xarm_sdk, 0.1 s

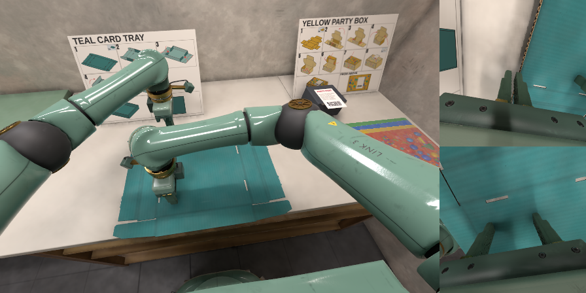R 406 95 797, 0 -1 -100, 100 0 0, 70. L 614 99 845, -3 0 -100, -100 -1 3, 7. Base. Head -8 53. Camera 172 -10 1290, 60 -8 -80, -14 -99 0
right.set_servo_cartesian([405.6, 95.1, 797.1, 179.9, 0.7, 90.2])
right.set_gripper_position(541)
left.set_servo_cartesian([614.2, 98.7, 844.9, 178.4, -0.2, -89.7])
left.set_gripper_position(51)
base.move(0.0, 0.0, 0.0)
head.move(-7.9, 53.0)

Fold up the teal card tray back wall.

right.set_servo_cartesian([385.1, 96.1, 820.5, 179.9, 0.7, 90.2])
right.set_gripper_position(232)
left.set_servo_cartesian([575.2, 99.2, 853.2, 179.9, -0.4, -89.7])
left.set_gripper_position(306)
base.move(0.0, -0.1, 0.0)
head.move(-8.0, 53.0)
